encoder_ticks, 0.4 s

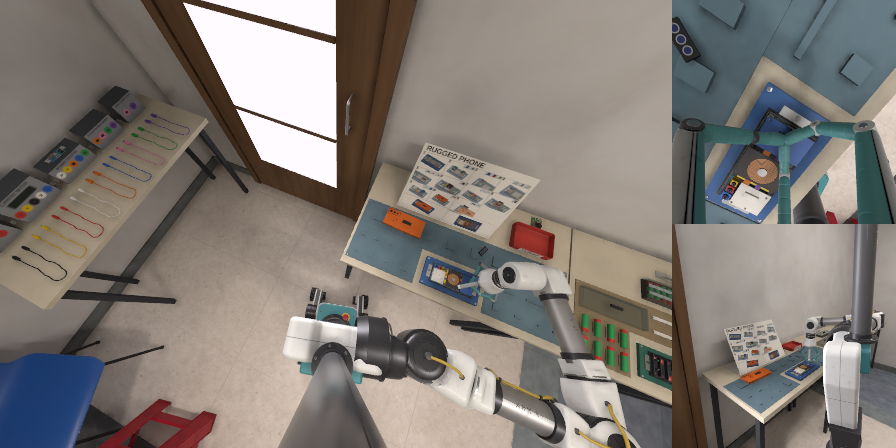R joints 90 111 -93 117 -92 82 18, 292 -507 7, 1 0 -100, -98 21 -1, 0, tips 0 -5 166, 5 3 167, -5 3 167. Torso joints 276. Base. Camera 115 0 952, 36 6 -93, 15 -99 -1
3075,3310,996,3377,1002,2979,2255,0,0,-5,166,5,3,167,-5,3,167,276,0,0,2048

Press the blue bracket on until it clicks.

3063,3305,972,3368,992,2949,2253,0,0,3,163,-4,-2,162,7,-4,162,275,0,0,2048
